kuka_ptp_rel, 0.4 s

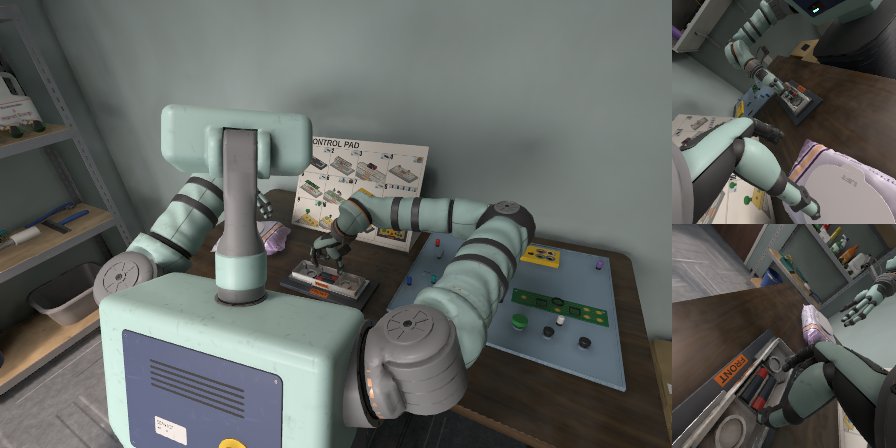R joints 109 50 -78 112 -106 56 173, 485 42 803, 0 -1 -100, 16 99 -1, 39, tips 12 4 104, 12 74 105, 5 37 61. L joints 141 19 132 77 23 137 -22, 583 307 879, 0 -1 -100, 13 99 -1, 81, tips 13 10 103, 18 -89 104, 3 -90 105. Torso joints 78. Base. Camera -127 -263 1342, 78 34 -52, 35 -93 -9

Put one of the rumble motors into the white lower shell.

R: PTP_REL {A1 -0.16, A2 4.23, A3 3.19, A4 -2.87, A5 13.66, A6 4.90, A7 -23.41}
R: GRIP(27.3)
R: SET_thumb({thumb_x 0.1, thumb_y 5.6, thumb_z 0.0})
R: SET_index({index_x 0.0, index_y -5.5, index_z 0.0})
R: SET_middle({middle_x 0.0, middle_y -0.4, middle_z 1.1})
L: PTP_REL {A1 -0.02, A2 -0.06, A3 -0.02, A4 -0.03, A5 0.04, A6 0.01, A7 0.05}
